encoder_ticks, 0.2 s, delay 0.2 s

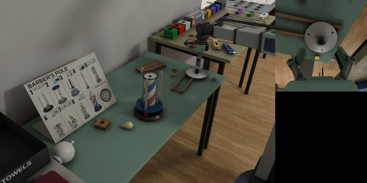R joints 112 80 131 131 0 -80 -41, -216 -661 97, 0 0 -100, -94 -33 0, 93. Torso joints 695. Base. Camera 1225 -81 893, -67 -49 -56, -59 80 0
3321,2962,131,131,2047,1136,1577,93,695,0,0,2048

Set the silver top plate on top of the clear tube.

3320,2933,134,134,2047,1165,1578,78,695,0,0,2048
